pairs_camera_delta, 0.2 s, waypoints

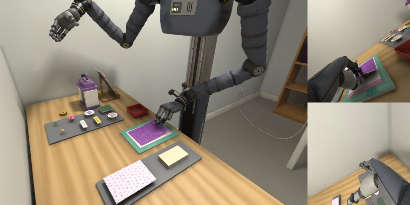R -385 -315 719, 30 80 -52, -92 38 5, 96, tips 15 -12 123, 21 106 124, 4 106 125, -13 107 122, -28 104 102. L 26 100 790, -45 89 2, 59 28 75, 2, tips 15 -38 124, 24 -54 125, 5 -56 123, -10 -43 56, -22 -42 51. Base. Camera 477, 2 -89 -45

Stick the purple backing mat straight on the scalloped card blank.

R: position x=+0 y=+0 z=-1 | L: position x=+0 y=-1 z=-1 rotation rx=+0.0 ry=+0.5 rz=+0.2 grip=+9 thumb thumb_x=+0 thumb_y=+3 thumb_z=+0 index index_x=+0 index_y=-6 index_z=+0 middle middle_x=+1 middle_y=-3 middle_z=+1 ring ring_x=+0 ring_y=+1 ring_z=+4 little little_x=+1 little_y=+2 little_z=+3 | base forward=+0 left=+0 turn_left=+0.0
